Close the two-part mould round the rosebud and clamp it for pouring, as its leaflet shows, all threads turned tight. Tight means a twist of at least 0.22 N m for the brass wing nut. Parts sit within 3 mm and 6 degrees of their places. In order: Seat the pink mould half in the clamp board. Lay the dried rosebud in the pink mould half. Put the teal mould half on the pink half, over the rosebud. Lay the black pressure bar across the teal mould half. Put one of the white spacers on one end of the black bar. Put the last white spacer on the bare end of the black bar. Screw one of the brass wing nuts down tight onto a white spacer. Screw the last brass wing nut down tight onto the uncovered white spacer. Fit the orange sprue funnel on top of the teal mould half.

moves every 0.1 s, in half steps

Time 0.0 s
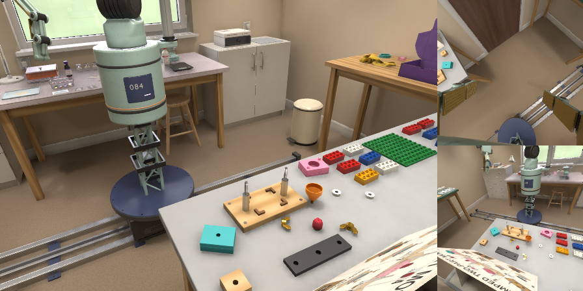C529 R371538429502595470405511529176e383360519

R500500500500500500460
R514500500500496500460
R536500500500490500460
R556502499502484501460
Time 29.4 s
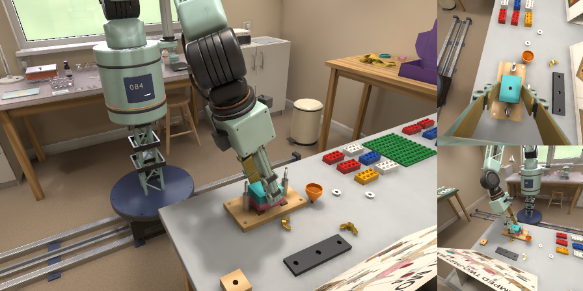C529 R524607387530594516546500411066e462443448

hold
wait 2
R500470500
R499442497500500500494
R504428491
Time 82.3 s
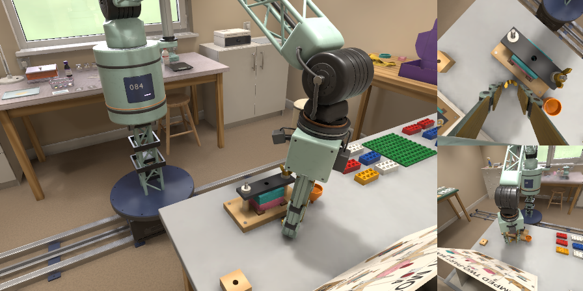C529 R540618370490599505548500588047e489477450

R500500500500500500484
hold
hold
hold
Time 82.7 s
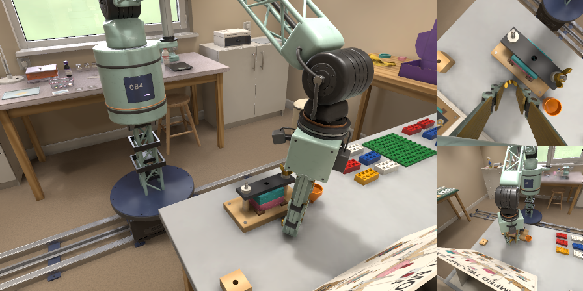C529 R540618370490599505548500588037e489477450

hold
hold
R500500500500500500492
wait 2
R500472500502500494500
R499444502503498485500
R499424502507492468500
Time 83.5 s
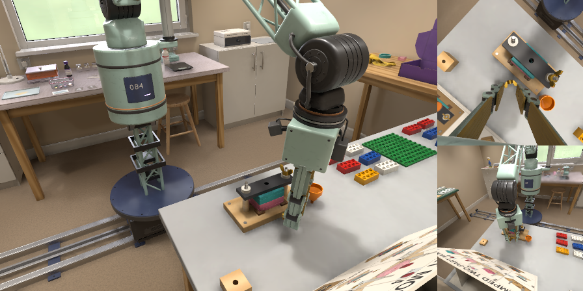C529 R540613370494600505547498588037e486470451

R498430503510490453500
R489438502513488446500
R482442505511488440500
R477454506511490440500
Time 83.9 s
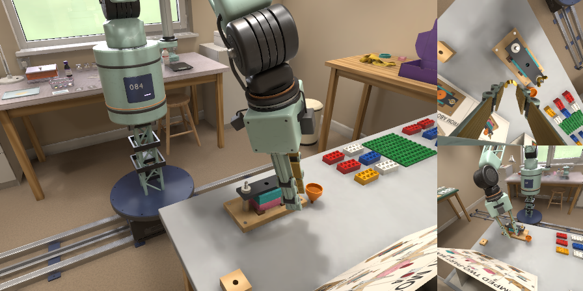C529 R538598372532594512533477592037e469451447

R471460507510490442500
R467466506509490443500
R466474508508490442500
R462480510506490441500
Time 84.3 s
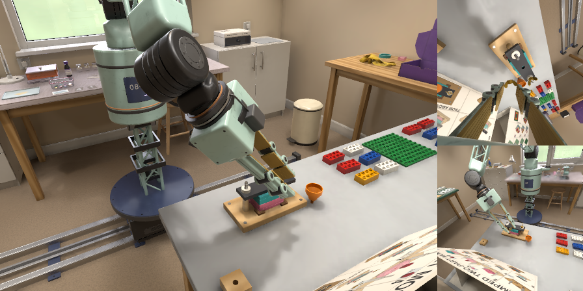C529 R531592374563575519516464592037e450447440

R457484510505490438500
R452488511505492436500
R449492511503492435500
R444492515500494435500
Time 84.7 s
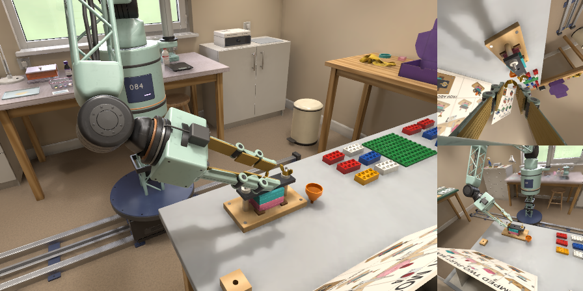C529 R523589376585548523497461592037e433458430

R441494516501496438500
R442500514503498446500
R449510511501498460500
R463512509501498474500
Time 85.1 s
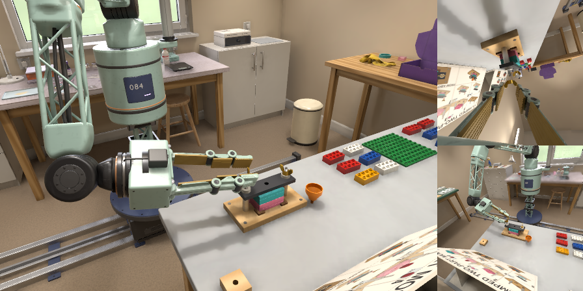C529 R510590379596513524482466592037e420477423

R482508505
hold
hold
hold
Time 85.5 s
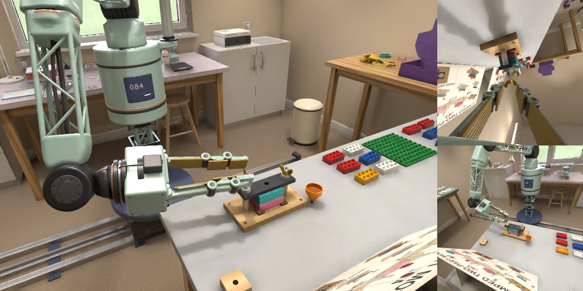C529 R509590380596510524480466592037e419482422

R500502500
R500506500502500501500
R500510500504500501500
R500510500
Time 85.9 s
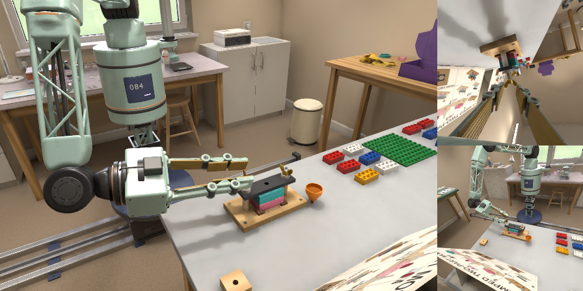C529 R509592380596510525480464591037e419483421

R500510500
R500510500
R500512500
R500512500
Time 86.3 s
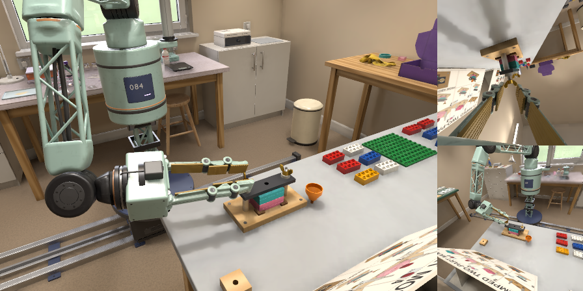C529 R509594380596510525480464591037e419485421

R500510500
R500510500
R500508500
hold
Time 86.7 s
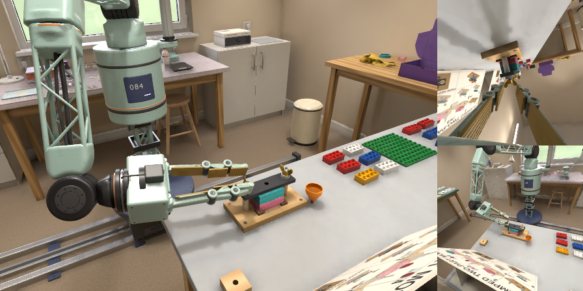C529 R509595380596510525480464591036e419487421

hold
R499502502499500502513
hold
hold
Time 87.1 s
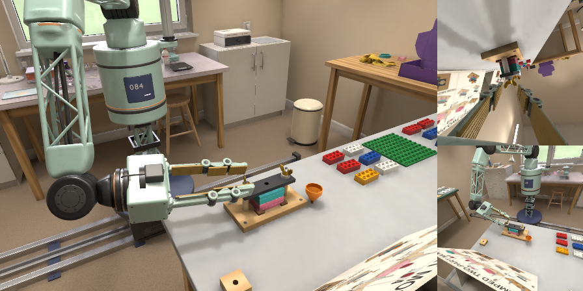C529 R509596380596510525481464591049e419487421

hold
R501494498497500508500
R501486498493500524500
R503478502489500541500
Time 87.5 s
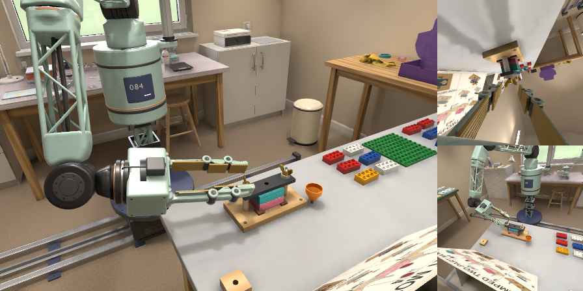C529 R509594380595521524485465592050e419480422

R505478503487498552500
R507484500487498559500
R512488501486498563500
R515490503484498566500
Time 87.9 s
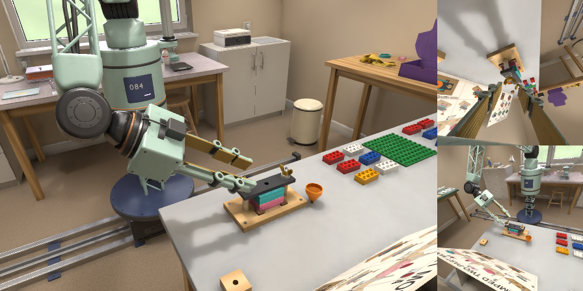C529 R511591380580557521497470595050e427452431

R518496502483498568500
R517498500482500565500
R517498500483500561500
R516498501484500556500
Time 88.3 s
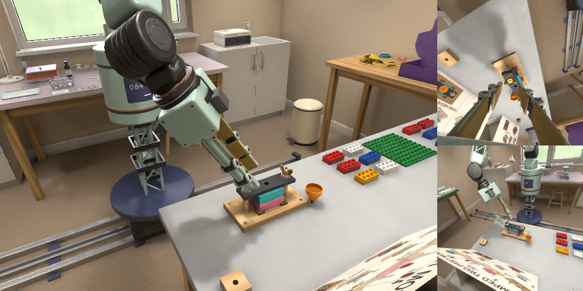C529 R514591380553583514506480598050e443433444

R516498501486500553500
R518498502487500552500
R519500501487500552460
R521500502486500549460
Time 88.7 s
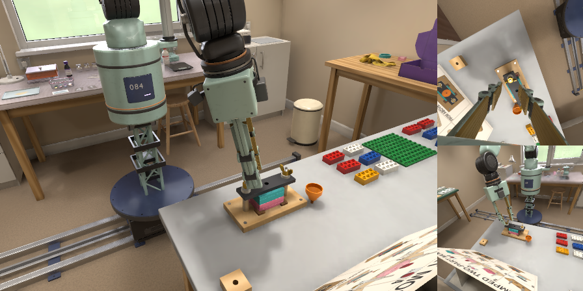C529 R517590381518598505511493599050e459429454

R522498500486500546460
R514498500490500532500
R507500500494500515460
hold
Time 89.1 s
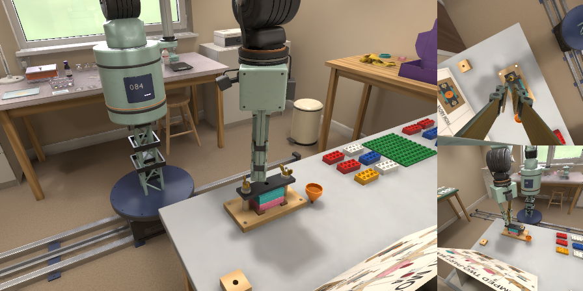C529 R520590381500600500512500599012e471431459

hold
hold
hold
hold
R499516487
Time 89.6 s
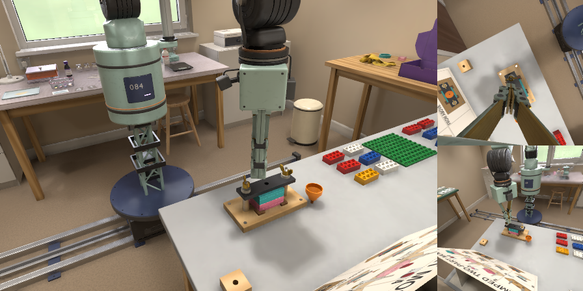C529 R520590381500600500512500599000e471431459

R495528475
R486526471
R474508478
R455498491
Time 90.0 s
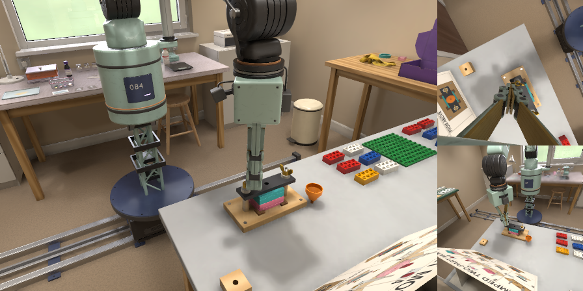C529 R516594376500600500512500599000e470436456

R440500503
R443498517
R465498527
R491500542
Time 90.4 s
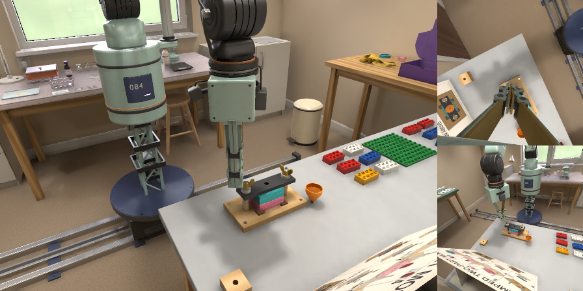C529 R507594379501600499512501599000e464430456

R503500553
R514500548
R528500531
R548502511
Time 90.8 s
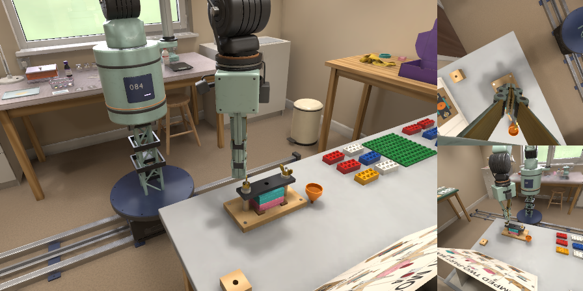C529 R510594388500600499512501599000e467426460

R563502497
R556500485
R535500473
R510500456
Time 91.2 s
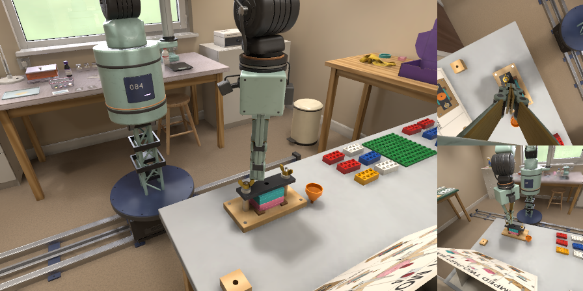C529 R520594384499600500512500599000e473432460

R497502447
R485502451
R471500468
R452500489
